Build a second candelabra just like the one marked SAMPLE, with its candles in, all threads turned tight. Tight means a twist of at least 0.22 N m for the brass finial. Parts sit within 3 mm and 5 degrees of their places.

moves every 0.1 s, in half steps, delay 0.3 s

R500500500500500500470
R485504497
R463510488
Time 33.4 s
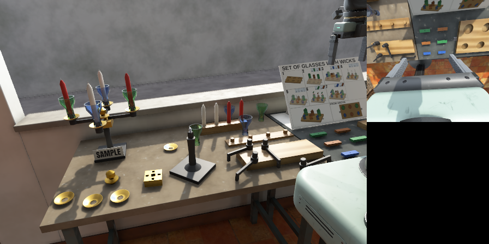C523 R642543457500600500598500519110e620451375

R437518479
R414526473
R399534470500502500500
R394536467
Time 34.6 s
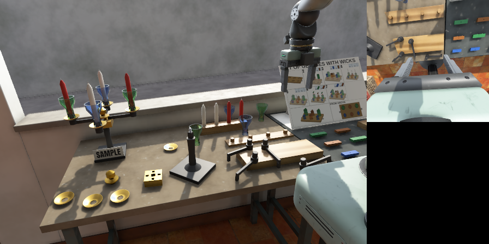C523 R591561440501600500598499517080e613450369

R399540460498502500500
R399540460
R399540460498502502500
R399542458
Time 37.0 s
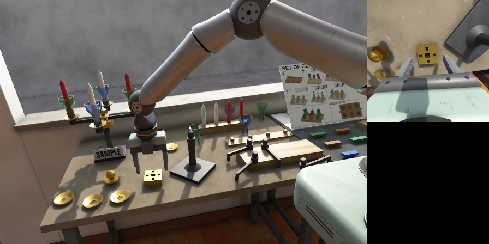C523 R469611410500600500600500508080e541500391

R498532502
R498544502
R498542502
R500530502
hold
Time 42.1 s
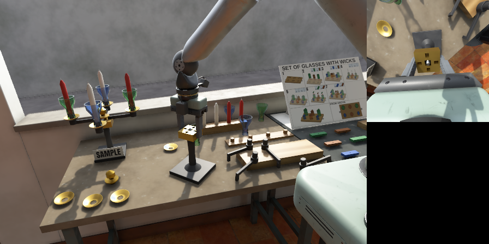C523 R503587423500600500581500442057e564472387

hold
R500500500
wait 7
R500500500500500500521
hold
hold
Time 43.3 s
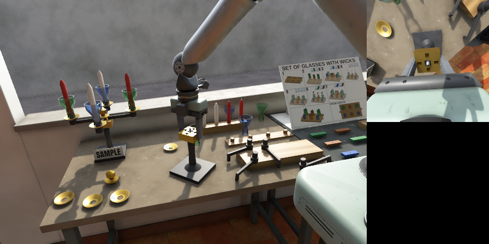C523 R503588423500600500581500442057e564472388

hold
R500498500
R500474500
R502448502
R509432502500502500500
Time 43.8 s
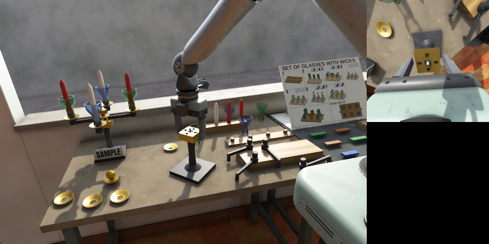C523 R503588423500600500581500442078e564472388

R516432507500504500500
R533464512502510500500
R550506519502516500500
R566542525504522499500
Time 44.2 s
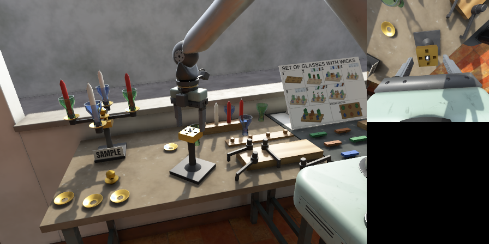C523 R503578423500600500581500441078e568468385

R576562529506530501500
R584570527504536499500
R588572525502538498500
R585572521500534500500
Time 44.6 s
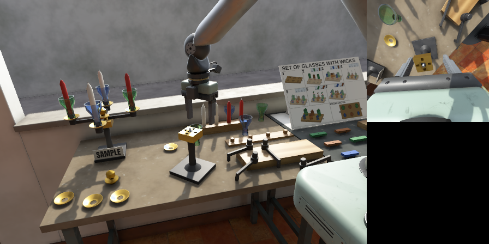C523 R514578427500600502574501432078e573465384

R579570518496528501500
R561560513494518501500
R540546507496510503500
R521528502
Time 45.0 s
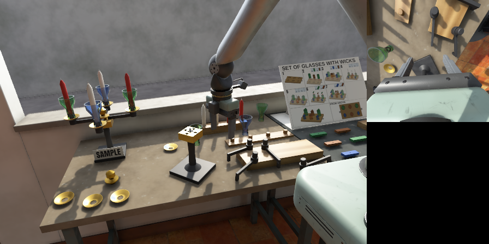C523 R532593433501600503553502415078e573466388

hold
hold
hold
R500520500498500500460
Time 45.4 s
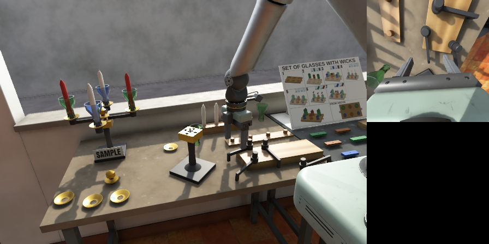C523 R542604435500600501545501410078e574470395

R500540500498500500460
R500548500500500500460
R500540500
R500524500
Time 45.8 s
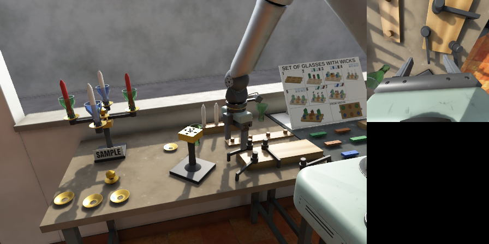C523 R542606435500600500545500411078e573471397

hold
R500500500500500500469
hold
hold
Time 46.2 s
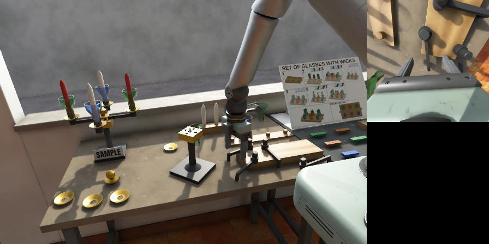C523 R542614435500600500545500411061e570476401

hold
hold
R500500500500500500470
hold
hold
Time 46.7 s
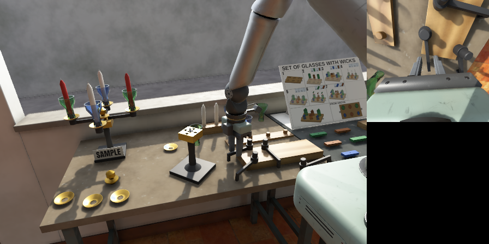C523 R542614435500600500545500411030e570476401

hold
R500484500
R500454500
R492424499500496500500
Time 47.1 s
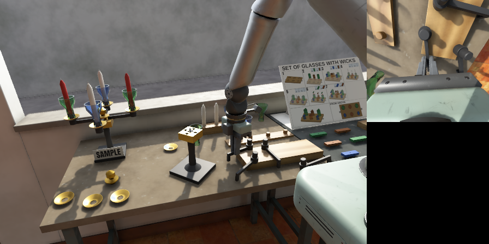C523 R542614435500600500545500411007e570476401

R478404502502488500500
R461398507504478497500
R443402512504464497500
R431412513502456498500
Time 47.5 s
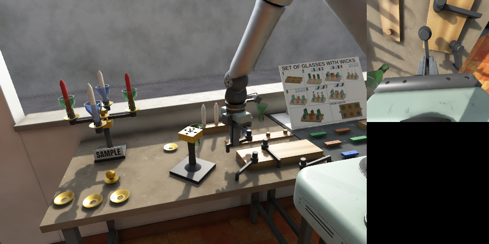C523 R541602435499600500547501412007e573470396

R424416508500456500500
R418432495498462500500
R413454479496474501500
R424484473496484501500e475516507
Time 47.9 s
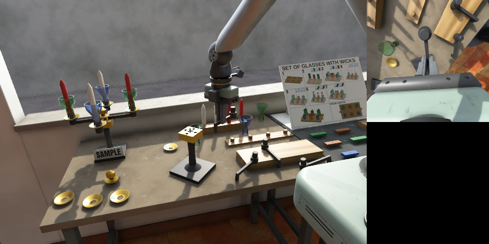C523 R528581437500600502569501428007e577464388

R452510480498492500500e477518510
R476516492
R489510496
hold
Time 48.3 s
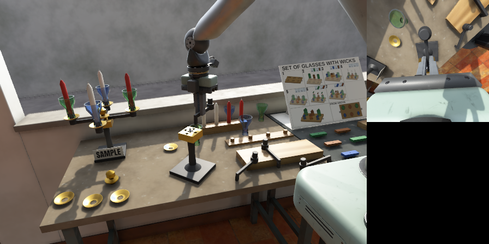C523 R511573433500600500581500442007e574466387

R502500500
hold
hold
hold
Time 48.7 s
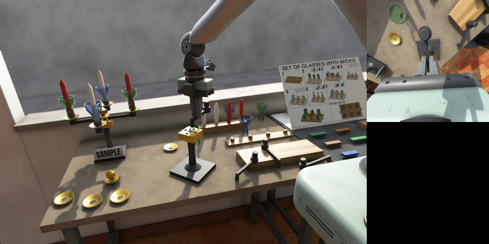C523 R509575432500600500581500442007e572468388

R503502504
R505504507
R505506507
R503508504
R502510500
R500510500
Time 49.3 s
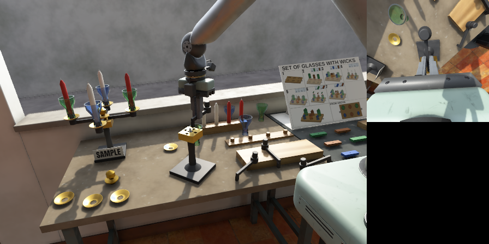C523 R510576433500600500581500442007e572468389

R500510500
R500512500
R500512500
R500510500
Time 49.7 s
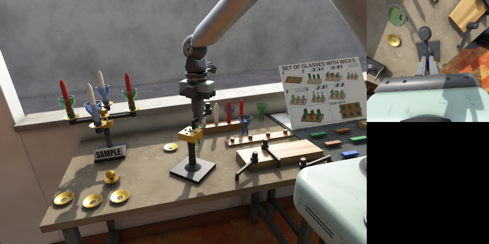C523 R510578433500600500581500442007e571468389

R500510500
R500510500
R500512500
R500512500
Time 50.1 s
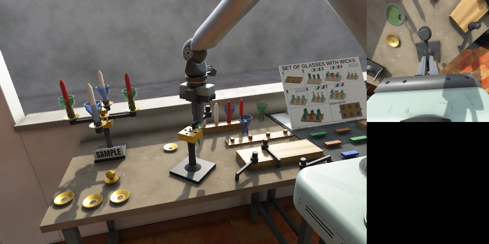C523 R510580433500600500581500442007e570469390

R500508500
hold
hold
R500500500
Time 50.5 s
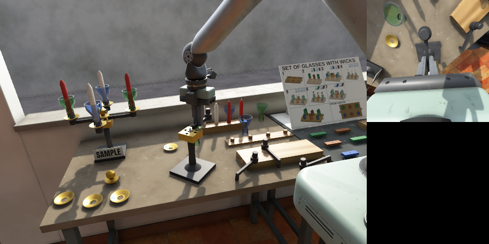C523 R510583433500600500581500442007e569470391

hold
hold
hold
R500500500500500500523
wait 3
R500492500
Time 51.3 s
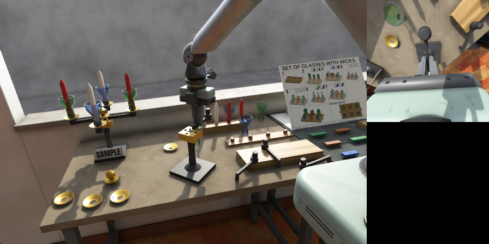C523 R510583433500600500581500442018e569470391

R500470500
R504450497
R515444491502502500500
R525460483504508497500
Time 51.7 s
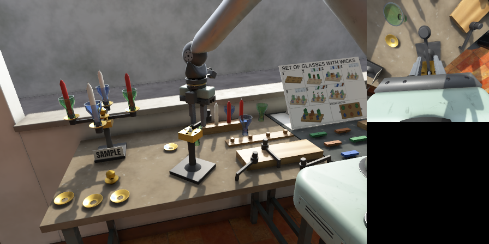C523 R510581433500600500581500442030e570470390

R542498474504512497500
R553536466506514497500
R562560460506516497500
R565574455503516495500
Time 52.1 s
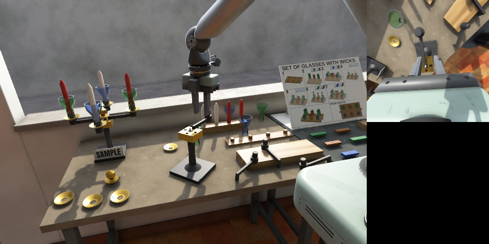C523 R514572430500600502579501439030e575465385

R565576454501516496500
R562576452500514498500
R562574450500510498500
R557568455500508498500
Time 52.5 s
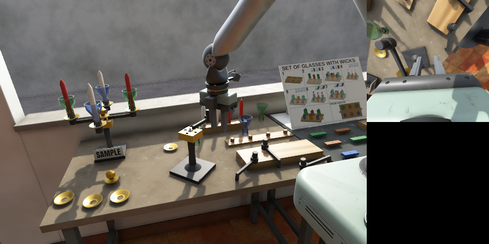C523 R528586421504600505571501430030e577462381

R544554463500506498500
R530538476500504500500
R514518489500502500500
R504506497
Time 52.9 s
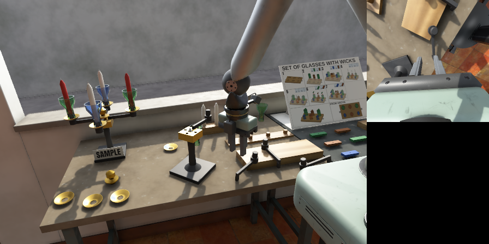C523 R541601411505600504566500424030e574464381

hold
hold
R498520500500496500500
R498540498500494500500
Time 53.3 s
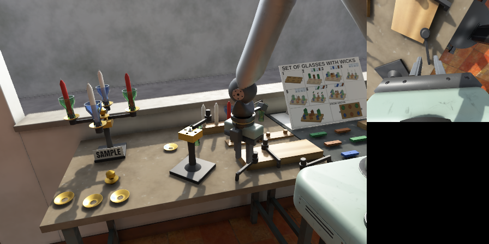C523 R544605409505600504564500424030e571465381

R500546500
R500540500500498500500
R500524500
hold
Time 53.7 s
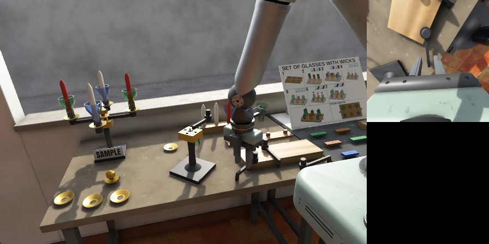C523 R543611409505600504566500425030e568468383

hold
hold
R500500500500500500470
hold
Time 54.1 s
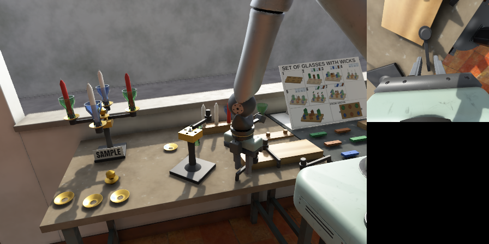C523 R543615409505600504567500426030e564471386

hold
hold
R500494500
R500468500
R500438500500496500500
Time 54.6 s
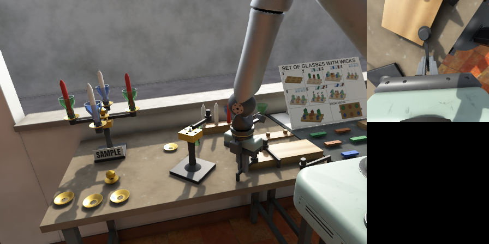C523 R543615409505600504567500426007e564471386

R496418501502478500500
R492410501502456500500
R489420504500438498500
R487436506500428498500
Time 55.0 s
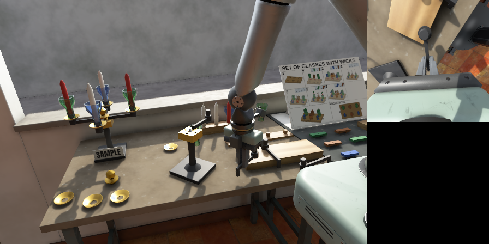C523 R543608409505600504568500426007e569467383

R485450505500424498500
R484458503500424498500
R485466505498424498500
R485470505498424500500
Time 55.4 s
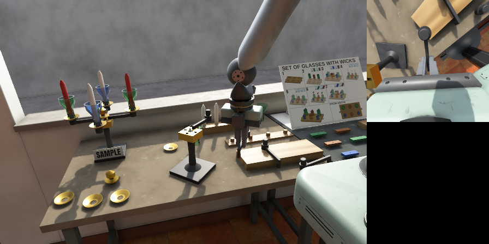C523 R541591410503600507593500462007e583458377

R485474505498424500500
R483476505498422498500
R485480505495422497500
R484482503495424497500
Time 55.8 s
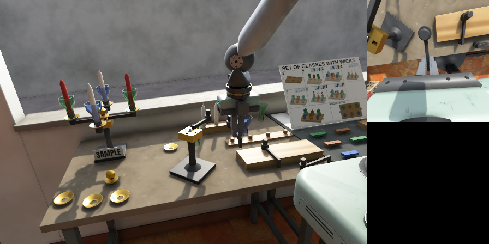C523 R538582411500600507598499519007e590456377

R483484505495424497500
R483486507497422496500
R483488507497422496500
R483486507497424496500e505508526
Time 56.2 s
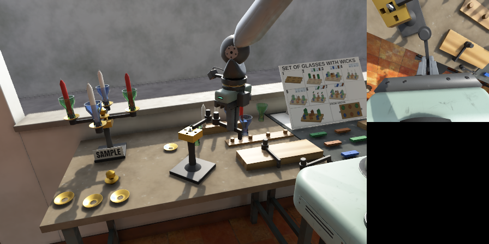C523 R534578411498600503571499571007e592456379

R481486510500424498500
R484486511500424498500
R482484511500422498500
R480484514500422500500
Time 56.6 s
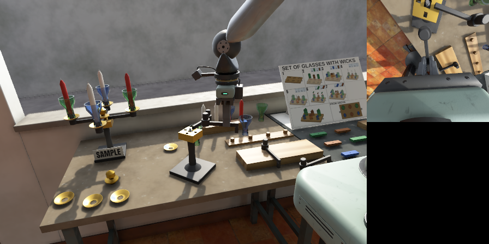C523 R530575413500600500519500598007e593457384

R480488514500424500500
R480492514500426502500
R484500511498438502500
R489504508498456502500
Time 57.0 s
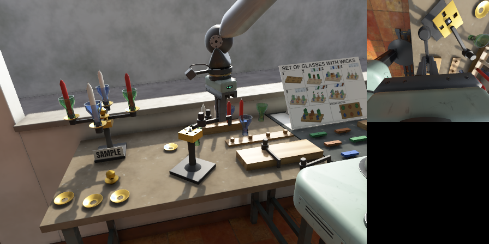C523 R526571416501600501461500592007e593459389

R493504505500476500500
R496502503500492500500
hold
hold
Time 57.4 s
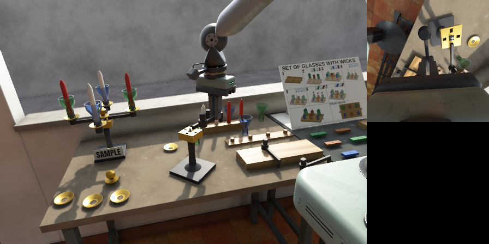C523 R523571418500600500424500565007e594461394

B500501500
B500509500
B500524500
R498500498 B500539500
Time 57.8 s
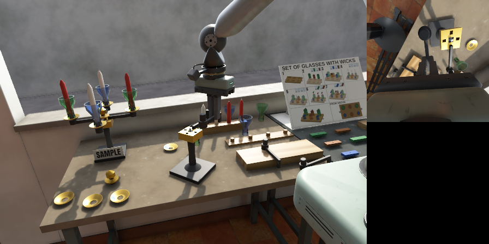C523 R522571418500600500422500562007e593462395

B500548499
B500547499
B500538500
B501524500
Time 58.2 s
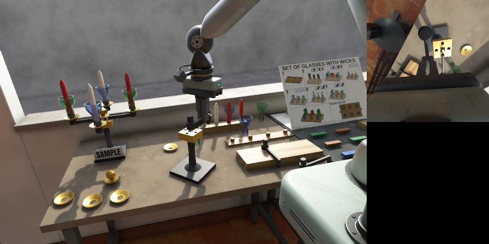C523 R510571416500600500422500562007e584461393

hold
hold
hold
hold
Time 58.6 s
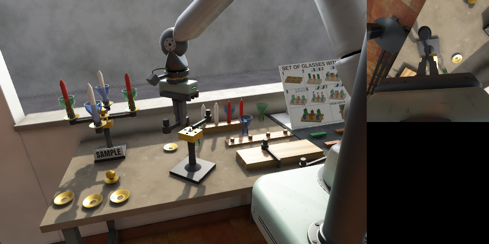C523 R496571414500600500422500562007e567461390

hold
hold
R498516500500494500500
R496528499500490500500
R496522501
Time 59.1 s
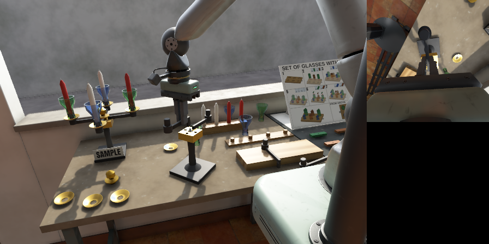C523 R497571414500600500422500562007e568461390

R498506500
hold
hold
R500500500500498500500
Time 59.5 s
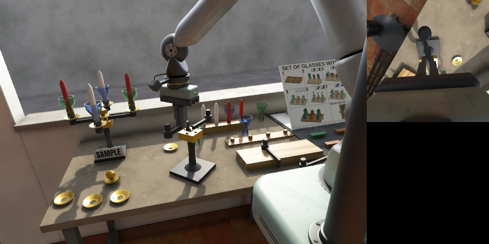C523 R496575414500600500419500559007e566463392

R497502496
R495502493498498500500
R495504493
R497508496
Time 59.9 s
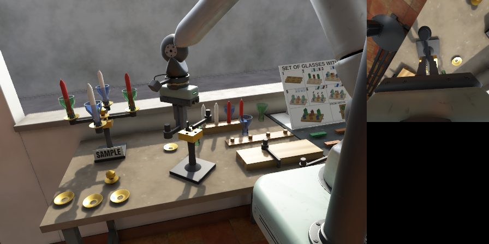C523 R496575414500600500419500558007e566463392

R500510498
R500510500
R500510500
R500512500
